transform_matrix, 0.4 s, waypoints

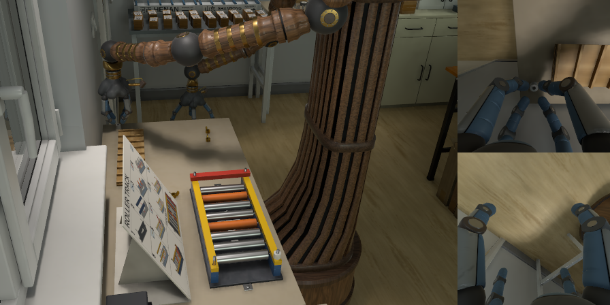R 417 -621 559, 0 0 -100, 0 100 0, 195, tips 0 -110 179, 109 0 179, 0 109 179, -109 0 179. L 762 -172 827, 0 0 -100, -73 68 0, 33, tips 0 27 179, 27 0 179, 0 -26 179, -26 0 179. Base. Camera 616 1667 1753, -15 -85 -51, -99 15 3
right matrix: -1.000 0.000 -0.002 0.417 0.000 1.000 0.002 -0.621 0.002 0.002 -1.000 0.559; gripper: 0.195; thumb: 0.000 -0.110 0.179; index: 0.109 0.000 0.179; middle: 0.000 0.109 0.179; ring: -0.109 0.000 0.179
left matrix: -0.681 -0.732 0.000 0.762 -0.732 0.681 0.000 -0.172 0.000 0.000 -1.000 0.827; gripper: 0.033; thumb: 0.000 0.027 0.179; index: 0.027 0.000 0.179; middle: 0.000 -0.026 0.179; ring: -0.026 0.000 0.179
base: 0.000 0.000 0.000

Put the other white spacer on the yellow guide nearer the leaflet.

right matrix: -1.000 0.000 -0.003 0.417 0.000 1.000 0.002 -0.621 0.003 0.002 -1.000 0.559
left matrix: -0.681 -0.732 0.000 0.763 -0.732 0.681 0.000 -0.168 0.000 0.000 -1.000 0.799; thumb: 0.000 0.026 0.179; index: 0.026 0.000 0.179; ring: -0.025 0.000 0.179
